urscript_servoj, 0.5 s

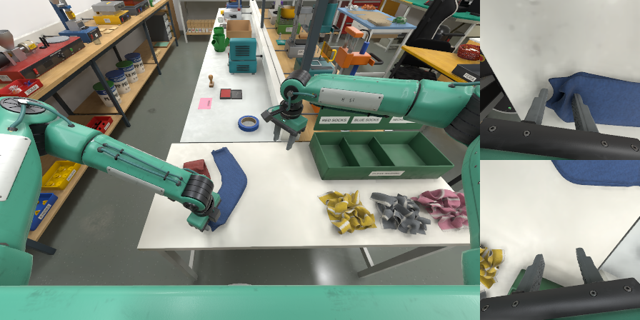R joints 96 35 -101 95 -86 82 -71, 619 -155 176, 0 0 -100, 77 64 0, 50. L joints 91 30 -123 127 65 -63 -13, 391 102 19, 5 -3 -100, 89 -45 6, 38. Torso joints 693. Base. Head 0 49. Camera 134 0 632, 66 0 -75, 0 -100 0
servoj([1.6757, 0.6025, -1.7605, 1.6508, -1.4983, 1.4304, -1.2312]) # right
rq_move(138) # right
servoj([1.5807, 0.5224, -2.1473, 2.2201, 1.1359, -1.1039, -0.2240]) # left
rq_move(166) # left
set_torso([0.693])
set_base([0.000, 0.000, 0.0000])
set_head([-0.0013, 0.8488])

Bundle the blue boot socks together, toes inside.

servoj([1.6752, 0.6020, -1.7605, 1.6491, -1.4981, 1.4304, -1.2322]) # right
servoj([1.5630, 0.5210, -2.1539, 2.2158, 1.0886, -1.0985, -0.2049]) # left
set_base([0.000, 0.000, 0.0002])
